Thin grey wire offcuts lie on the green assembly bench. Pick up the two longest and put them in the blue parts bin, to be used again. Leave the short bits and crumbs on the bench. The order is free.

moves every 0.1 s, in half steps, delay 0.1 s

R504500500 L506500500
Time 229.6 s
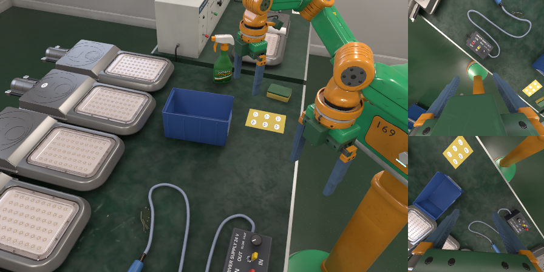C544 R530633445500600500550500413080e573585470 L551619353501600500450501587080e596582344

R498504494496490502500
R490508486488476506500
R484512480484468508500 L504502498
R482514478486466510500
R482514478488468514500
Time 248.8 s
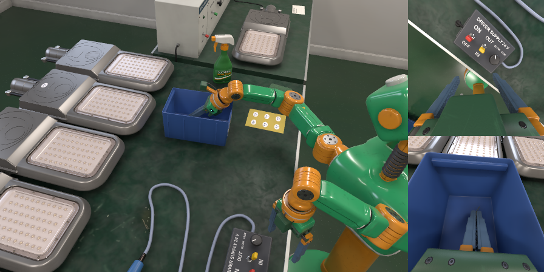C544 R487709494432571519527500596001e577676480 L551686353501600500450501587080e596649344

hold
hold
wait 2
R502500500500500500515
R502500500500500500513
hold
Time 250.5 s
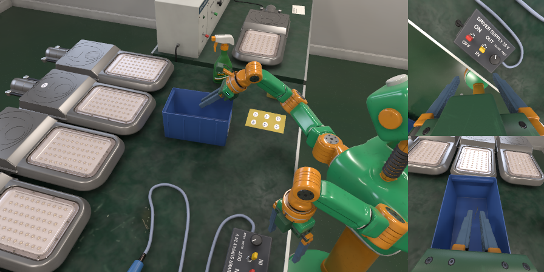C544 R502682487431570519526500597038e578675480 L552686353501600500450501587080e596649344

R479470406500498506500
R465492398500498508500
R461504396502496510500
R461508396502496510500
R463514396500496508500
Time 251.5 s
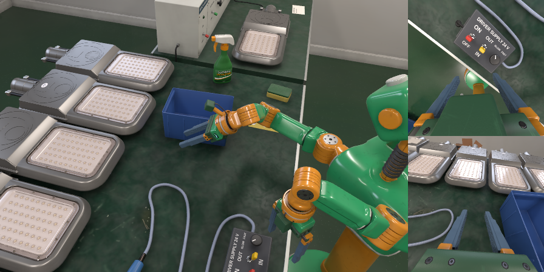C544 R484685435422560518522499598042e551676458 L551686353501600500450501587080e596649344

R467534398500494508500
R469534398500494508500
R469534400500494508500
R469532400500494510500
R471532398500494510500
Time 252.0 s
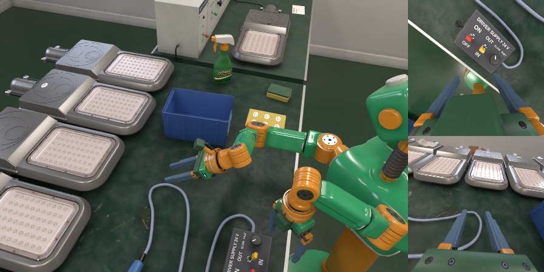C544 R473695405417554516519500598042e543681438 L551686353501600500450501587080e596649344

R471534402500496508500
R468540414500496508500
R466546430500494508500
R472544458
R478538484500496504500
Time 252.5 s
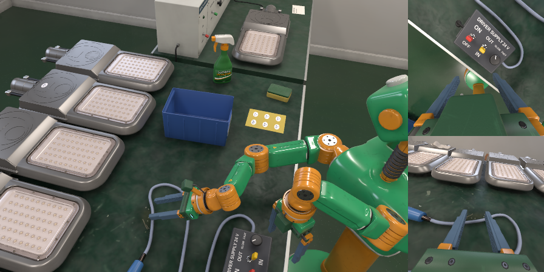C544 R463707386414549515517500599042e544684418 L551686353501600500450501587080e596649344

R488522496
hold
R504500500
hold
hold
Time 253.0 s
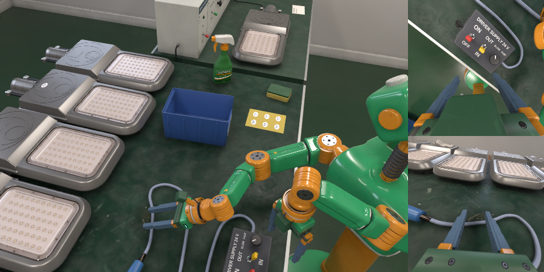C544 R462710385414548514516500599042e544686417 L551686353501600500450501587080e596649344

hold
hold
hold
R502498498
hold
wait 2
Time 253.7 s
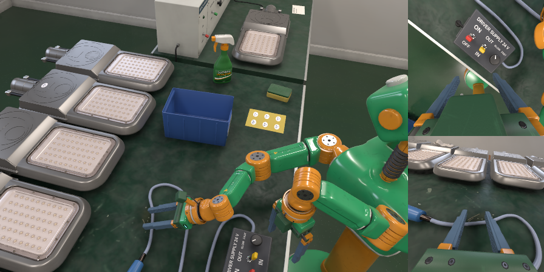C544 R461710385414548514516500599042e544686417 L551686353501600500450501587080e596649344

R492504502500500500476
R482510504
R484512502
R490510500
R496510500
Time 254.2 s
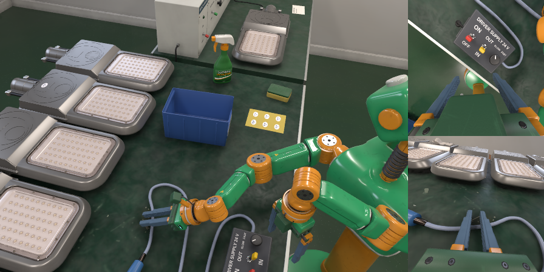C544 R457713386414549514516500599018e545685413 L551686353501600500450501587080e596649344

R500510500
R504510500
R504508500
hold
hold
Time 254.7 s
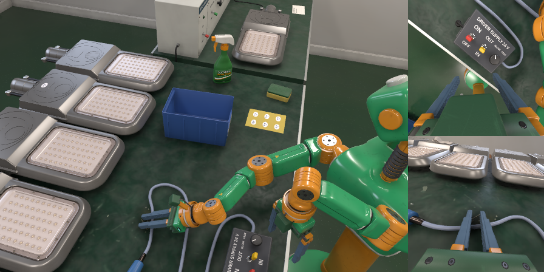C544 R457715386414548514516500599018e545686413 L552686353501600500450501587080e596649344

hold
R504500500
R502496500
R502496498502500502500
R500498494502500504500
R498498494500500508500
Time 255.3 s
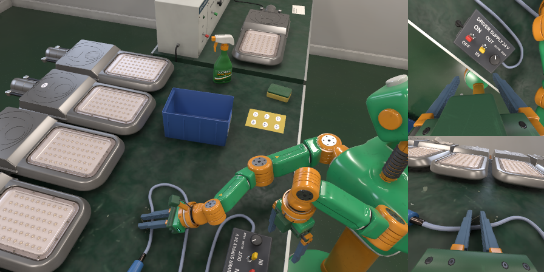C544 R456715385413547514516500599018e546686411 L551686353501600500450501587080e596649344

R498496494500500510500
R496496494502498508500
R496498492502496508500
R498498492500496504500
R498498492500494502500
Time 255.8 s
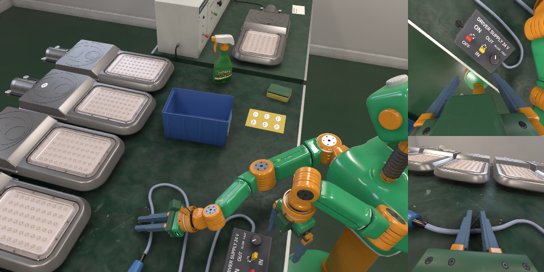C544 R454715383410541513514500599018e547687408 L551686353501600500450501587080e596649344

R498498490500492500500
R498500492500494500500
R500498490500494500500
R502498490500494500500
R504498494500496500500
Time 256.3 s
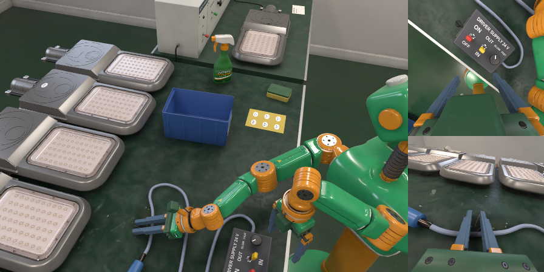C544 R453715380409541508508500600018e547686407 L551686353501600500450501587080e596649344

hold
hold
hold
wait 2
R506498504
hold
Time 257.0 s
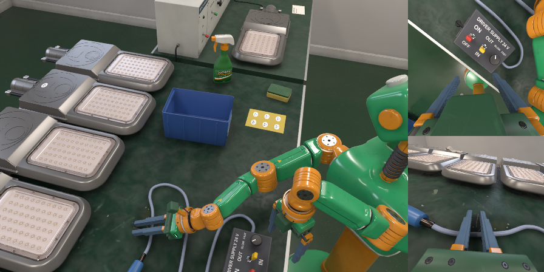C544 R453715380409541507508500600018e547687408 L551686353501600500450501587080e596649344

hold
R510498506500504502500
R512498510500506502500
R508500508500504500500
R506500504500502500492
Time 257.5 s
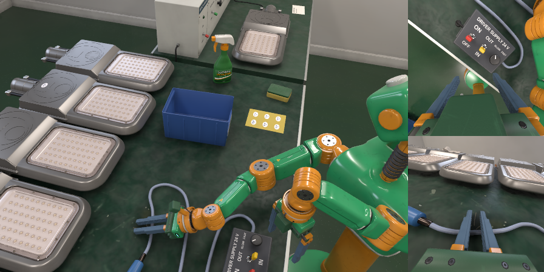C544 R454715381409541510511500599018e547687409 L551686353501600500450501587080e596649344

R506502500
R504504502
hold
R504504500500500498500
hold
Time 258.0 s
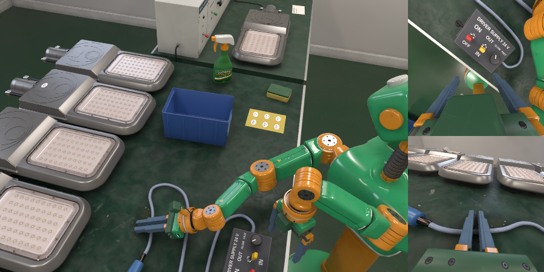C544 R454715381409540510511500599010e547687409 L552686353501600500450501587080e596649344

R504504502500500498490
hold
hold
hold
R504502504
R506494504
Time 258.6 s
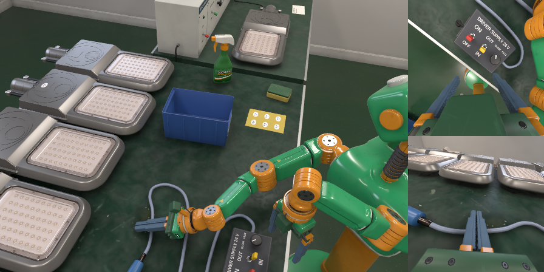C544 R454715381409540510511500599001e547687409 L552686353501600500450501587080e596649344

R508484504
R510466502 L504500500
R512456500
R510470500
R506488500
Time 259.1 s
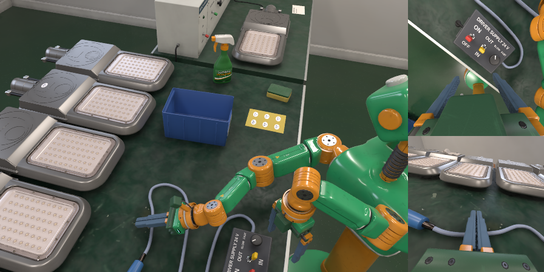C544 R455708381409541510511500599001e545685412 L551686353501600500450501587080e596649344

hold
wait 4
R504500500
hold
hold
hold
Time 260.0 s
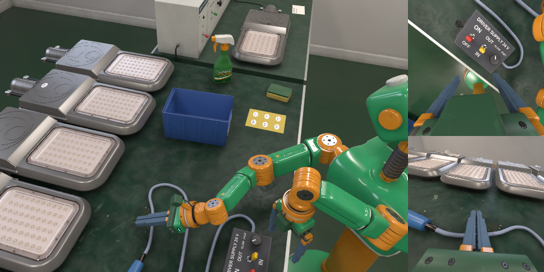C544 R455708381409541510511500599001e545685412 L551686353501600500450501587080e596649344

R518484534500502496500
R532468570498504492500
R540462590498504490500
R543460594498504490500
R543460594498506488500
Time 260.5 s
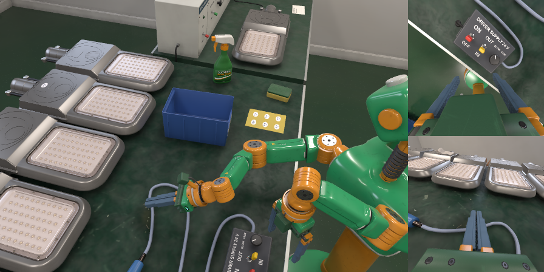C544 R463700398412547510512501599001e543684433 L551686353501600500450501587080e596649344

R543460594500506488500
R543458594500506488500
R543458596498508488500
R543460596498508486500
R543458594500506486500
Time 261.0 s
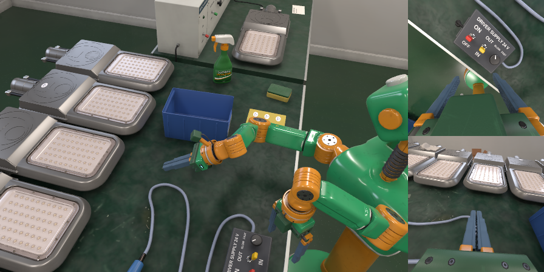C544 R475689424418556513517502599001e548678453 L551686353501600500450501587080e596649344

R543458594500506488500
R545460594500506488500
R545462596500506488500
R547466596498506488500
R547472598498506486500
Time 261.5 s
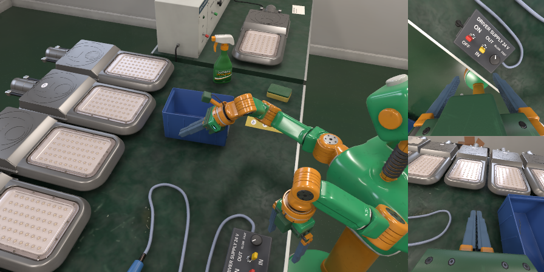C544 R488678452426566514520501598001e557674466 L551686353501600500450501587080e596649344

R547478600500506486500
R549486602500506486500
R549494602500506488500
R545506600500508488500
R537522596500506488500
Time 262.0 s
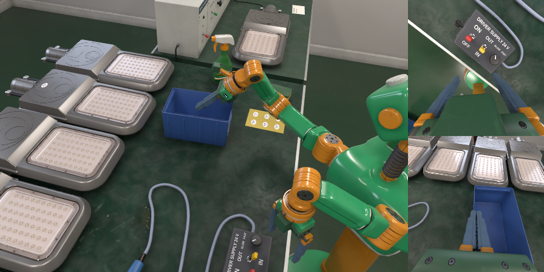C544 R499676476434573516524501597001e566673474 L551686353501600500450501587080e596649344

R512552578500504490500
R486578554500504494500e536512524
R468592532e528512516
R460594518e516508510
R462590512502500500500e506504504
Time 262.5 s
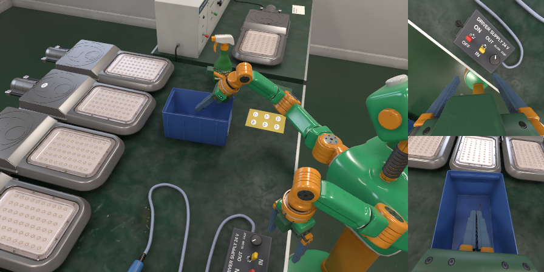C544 R494696490438577517526500596001e575676479 L551686353501600500450500587080e596649345

R466580508e496504500
R474562506e490504498
R482544506
R492522502
R500506500
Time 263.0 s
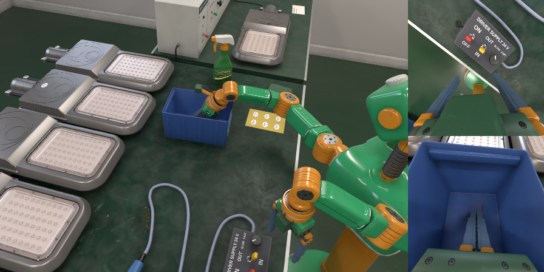C544 R487712492438577517527500596001e573677478 L551686353501600500450501587080e596649344

hold
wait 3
R500500498
hold
R500498498
R502498498
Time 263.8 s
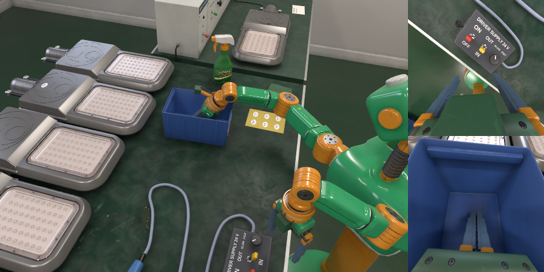C544 R487712492438577517527500596001e573677478 L551686353501600500450501587080e596649344

hold
hold
R502498500500500500514
R502498500500500500513
hold
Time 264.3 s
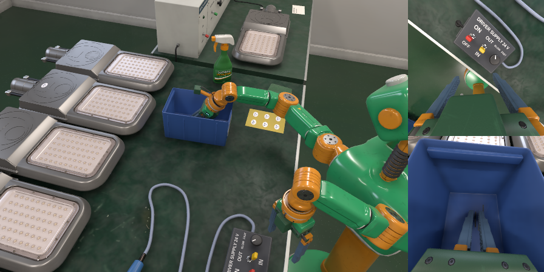C544 R486712492438577517527500596015e573677478 L551686353501600500450501587080e596649344

hold
R512484496
R526460492
R538436490
R544422488
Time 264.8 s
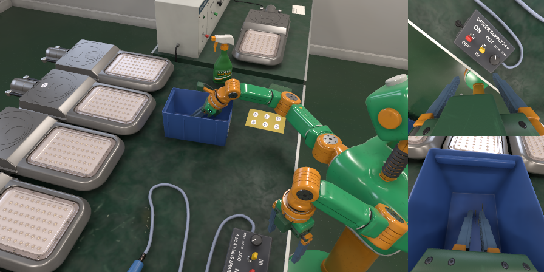C544 R492702490438577517526500596014e575676479 L551686353501600500450501587080e596649344

R548416488
R550416488
R550416486498500500540
R552416482498502500540
R544434482500502500540
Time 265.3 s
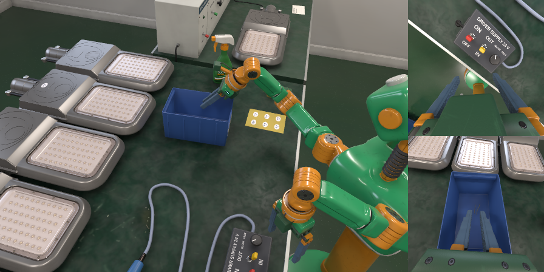C544 R506679486438576517526500596051e573674478 L551686353501600500450501587080e596649344

R528462486500500498540
R518482490
R516490492498502498500e504492500
R516486492e514484506 Le500500498
R516484492e516482504
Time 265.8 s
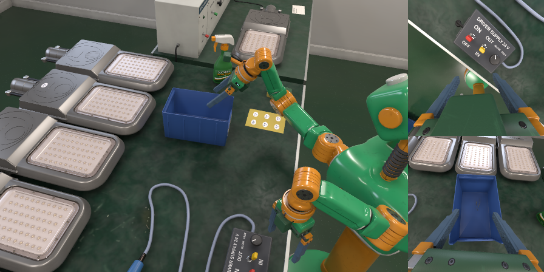C544 R510675484439577517527500596080e571672477 L551686353501600500450501587080e596648343

R514482490e508484500
R508488494e504492500
R504496498
hold
hold
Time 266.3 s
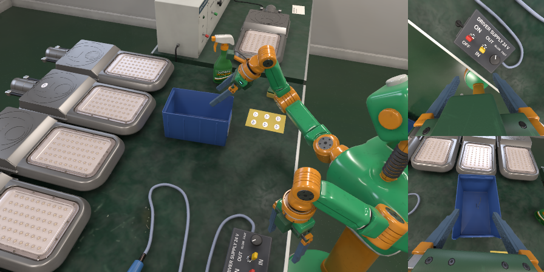C544 R511672482438577517527500596080e573670477 L551686353501600500450501587080e596649345

hold
hold
hold
hold
hold
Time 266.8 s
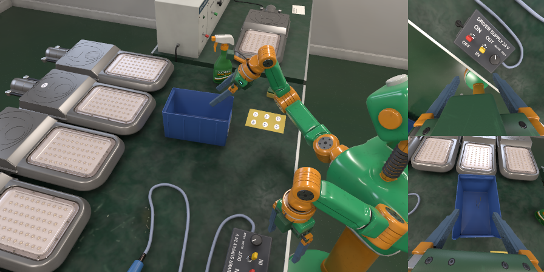C544 R511672482438577517527500596080e573670477 L551686353501600500450501587080e596649345

hold
hold
hold
hold
hold
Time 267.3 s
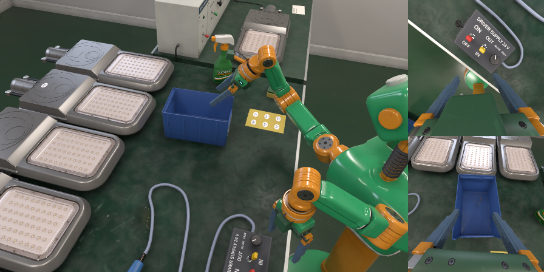C544 R511672482438577517527500596080e573670477 L551686353501600500450501587080e596649345

done
